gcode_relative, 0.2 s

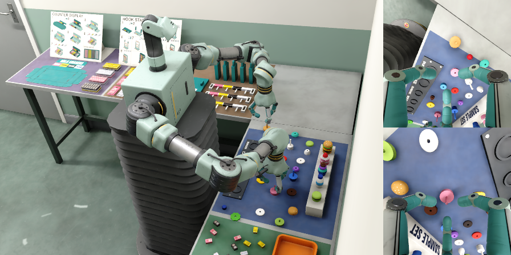R 491 -59 49, 0 0 -100, -49 87 0, 44, tips 0 -30 132, 26 15 133, -26 15 133. L 372 256 120, 0 0 -100, 50 87 0, 46, tips 0 31 133, 27 -15 133, -27 -15 132. Base. Camera 732 -1162 1262, -36 70 -62, 92 37 -11

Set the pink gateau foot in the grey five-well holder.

T1 G91 G1 X-0.8 Y0.1 Z-5.3 A0.0 B0.0 C0.0 S44.2
T2 G91 G1 X0.0 Y0.0 Z0.0 A0.0 B0.0 C0.0 S46.5
